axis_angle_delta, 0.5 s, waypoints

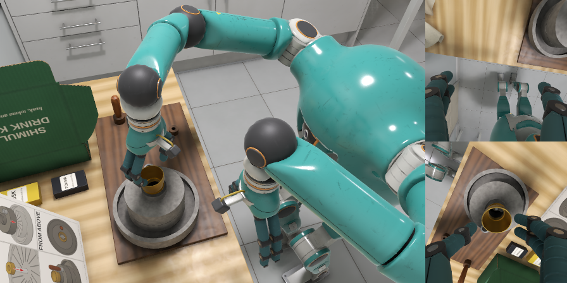R 574 -32 204, 0 -1 -100, 87 48 0, 57, tips 0 -38 146, 12 36 147, -12 36 147. L 448 181 236, 0 0 -100, 0 -100 0, 126, tips 0 75 145, 12 -74 147, -12 -74 147. Base. Camera 667 445 877, -28 -57 -77, -91 40 4

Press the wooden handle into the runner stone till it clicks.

right position: -0.2 -5.4 8.0; rotation: -0.04 0.02 -1.00 6.3; gripper: 7.0; thumb: 0.0 -0.6 0.0; index: 0.0 0.8 0.0; middle: 0.0 0.7 0.0
left position: 0.0 0.0 0.0
base: 0.0 0.0 0.0
